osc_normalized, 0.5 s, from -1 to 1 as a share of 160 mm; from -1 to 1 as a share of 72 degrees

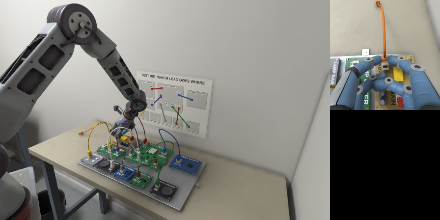R 764 242 66, -22 51 -83, 92 40 0, 9, tips 19 -12 146, 18 12 146, -18 -15 115, -18 -4 139. Base. Camera 435 -581 531, 57 74 -35, 80 -60 3

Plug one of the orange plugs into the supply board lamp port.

[0.004, -0.006, -0.005, -0.006, 0.003, 0.003, 1.00, 0.000, 0.000, 0.000, 0.000, 0.000, 0.000, 0.000, 0.000, 0.000, 0.000, 0.000, 0.000, 0.000, 0.000, 0.000]
